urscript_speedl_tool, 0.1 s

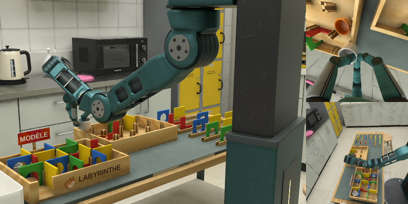R -275 368 1410, -7 94 34, -91 8 -41, 0, tips 0 -10 153, 7 4 152, -6 4 151. Base. Camera 486, 0 20 98, 100 0 0

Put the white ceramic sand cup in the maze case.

speedl(in_tool([-0.031, -0.226, 0.023, 0.04, -0.14, 0.35]), a=5)
rq_move(246)
set_thumb([0.000, 0.000, 0.000])
set_index([0.000, 0.000, 0.000])
set_middle([0.000, 0.000, 0.009])
set_base([0.000, 0.000, 0.00])
